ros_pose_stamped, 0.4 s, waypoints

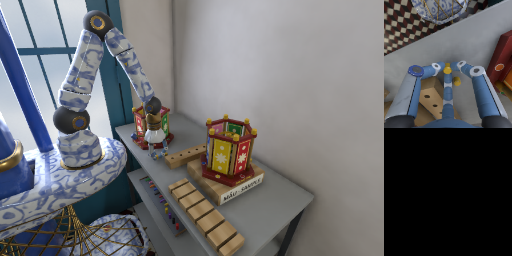R 343 -69 25, 0 0 -100, 79 62 0, 13, tips 0 -15 146, 12 7 146, -12 7 146. Base. Camera 55 -745 542, 52 72 -46, 81 -58 2
pose: {position: {x: 0.3435, y: -0.0688, z: 0.0247}, orientation: {x: -0.438, y: -0.899, z: 0.000, w: 0.001}}
gripper: {position: 0.0126}
thumb: {thumb_x: 0.0000, thumb_y: -0.0151, thumb_z: 0.1458}
index: {index_x: 0.0117, index_y: 0.0068, index_z: 0.1459}
middle: {middle_x: -0.0124, middle_y: 0.0071, middle_z: 0.1457}
base: {forward: 0.0000, left: 0.0000, turn_left: 0.000}

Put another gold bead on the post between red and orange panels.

pose: {position: {x: 0.3425, y: -0.0523, z: 0.0982}, orientation: {x: -0.534, y: -0.845, z: -0.001, w: 0.000}}
gripper: {position: 0.0000}
thumb: {thumb_x: 0.0000, thumb_y: -0.0069, thumb_z: 0.1424}
index: {index_x: 0.0017, index_y: 0.0008, index_z: 0.1399}
middle: {middle_x: -0.0023, middle_y: 0.0011, middle_z: 0.1397}
base: {forward: 0.0000, left: 0.0001, turn_left: 0.000}
